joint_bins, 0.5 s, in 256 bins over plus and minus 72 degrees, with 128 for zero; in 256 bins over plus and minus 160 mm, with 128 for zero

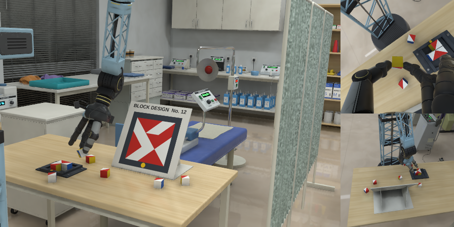R joints 33 68 16 108 -24 37 -38, 469 -128 132, -44 20 -88, 73 64 -23, 26, tips 0 -26 176, 30 113 167, 0 24 178, -30 108 169. Torso joints 770. Camera -816 -766 559, 95 23 -20, 24 -97 3

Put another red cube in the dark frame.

98 119 118 139 108 114 194 19 128 128 128 128 122 131 128 128 128 128 127 129 127
